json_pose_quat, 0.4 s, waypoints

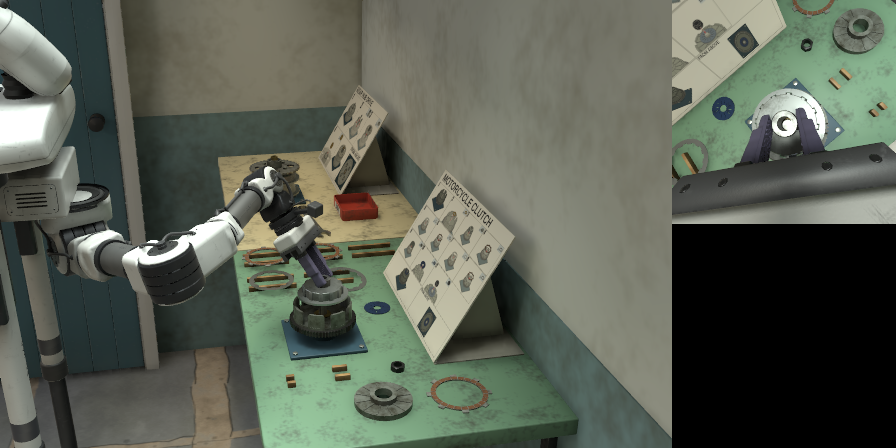R 714 -51 143, 49 -27 -83, -48 -88 0, 31. Base. Camera 483 -1480 848, 17 91 -38, 98 -18 -1
{"arm": {"position": [0.714, -0.051, 0.143], "rotation": [0.074, 0.926, -0.237, 0.283], "gripper": 0.031}, "base": [0.000, 0.000, 0.000]}

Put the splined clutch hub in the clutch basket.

{"arm": {"position": [0.714, -0.051, 0.114], "rotation": [0.069, 0.927, -0.239, 0.279], "gripper": 0.016}}
